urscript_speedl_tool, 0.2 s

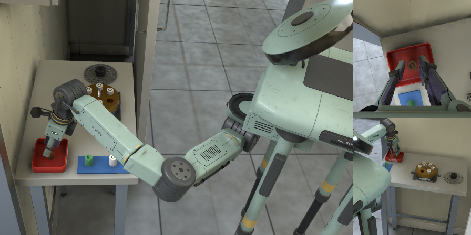R -270 1013 877, -31 95 4, 12 0 99, 34. Camera 1919, 8 69 72, 99 -12 0

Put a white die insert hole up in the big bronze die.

speedl(in_tool([-0.047, 0.008, -0.145, 0.15, 0.04, -0.05]), a=5)
rq_move(160)
